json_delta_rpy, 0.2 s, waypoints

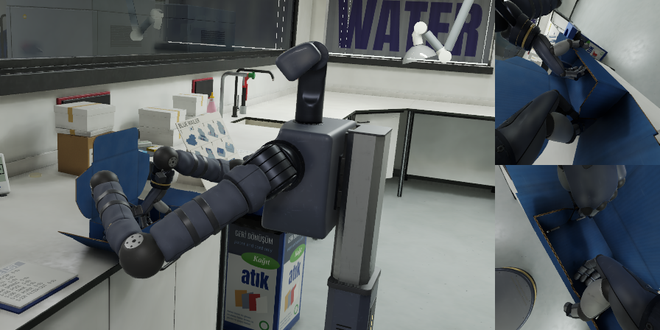R 464 15 28, -41 -20 -89, 80 39 -46, 48, tips 16 11 124, 21 72 125, 4 76 124, -12 74 122, -28 75 109. L 552 160 44, 39 1 -92, -5 100 -1, 0, tips 15 -39 124, 17 -50 125, 6 -45 63, -10 -43 56, -22 -42 51. Base. Camera -349 1374 622, 37 -90 -23, -92 -39 6

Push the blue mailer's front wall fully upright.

{"right": {"position": {"x": 1.5, "y": -0.6, "z": -4.7}, "rotation": {"roll": -0.3, "pitch": 0.6, "yaw": 0.0}, "grip": 0.36, "thumb": {"thumb_x": 0.0, "thumb_y": 10.0, "thumb_z": 0.0}, "index": {"index_x": 0.0, "index_y": -2.0, "index_z": 0.0}, "middle": {"middle_x": 0.0, "middle_y": 0.0, "middle_z": 1.0}, "ring": {"ring_x": 0.0, "ring_y": -1.0, "ring_z": -0.1}, "little": {"little_x": 0.1, "little_y": -0.8, "little_z": 0.0}}, "left": {"position": {"x": 0.3, "y": 1.1, "z": -7.5}, "rotation": {"roll": 0.5, "pitch": -5.0, "yaw": 0.0}, "grip": 0.01, "thumb": {"thumb_x": 9.8, "thumb_y": -33.0, "thumb_z": -17.0}, "index": {"index_x": 7.2, "index_y": 32.2, "index_z": -18.4}, "middle": {"middle_x": 0.0, "middle_y": 0.0, "middle_z": -0.1}, "ring": {"ring_x": -0.1, "ring_y": -0.2, "ring_z": -0.4}, "little": {"little_x": 0.7, "little_y": 0.9, "little_z": 0.8}}, "base": {"forward": 0.1, "left": 0.0, "turn_left": 0.0}}
